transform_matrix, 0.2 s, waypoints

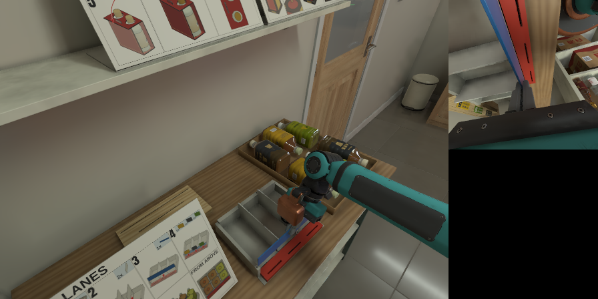R 463 -126 105, 17 47 -87, -93 36 0, 2. Camera 392 309 769, 43 -65 -63, -86 -50 -7
matrix: -0.311 -0.934 0.174 0.463 -0.810 0.356 0.466 -0.126 -0.497 0.004 -0.868 0.105; gripper: 0.002

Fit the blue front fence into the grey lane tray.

matrix: -0.311 -0.934 0.175 0.463 -0.810 0.357 0.464 -0.126 -0.496 0.003 -0.868 0.102; gripper: 0.000
